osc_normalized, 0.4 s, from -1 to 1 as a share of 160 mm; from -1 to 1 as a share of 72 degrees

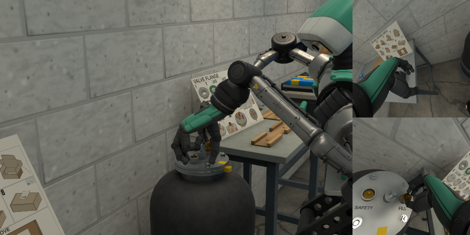R 499 -173 74, 0 -1 -100, 84 -55 0, 18, tips 15 30 124, 24 63 125, 7 63 125, -10 40 66, -21 39 59. L 339 399 231, 0 -1 -100, -99 -17 1, 44, tips 15 -17 125, 24 -76 125, 6 -77 125, -10 -40 66, -22 -39 60. Base. Camera 44 1247 567, 37 -89 -26, -93 -37 -3

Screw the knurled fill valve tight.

[-0.007, 0.009, -0.007, 0.004, 0.003, 0.608, 0.63, 0.000, 0.000, 0.000, 0.000, 0.000, 0.000, 0.000, 0.000, 0.000, 0.000, 0.000, 0.000, 0.000, 0.000, 0.000, 0.000, 0.000, 0.000, 0.000, 0.000, 0.000, 0.08, 0.000, 0.000, 0.000, 0.000, 0.000, 0.000, 0.000, 0.000, 0.000, 0.000, 0.000, 0.000, 0.000, 0.000, 0.000, 0.000, 0.000, 0.000]
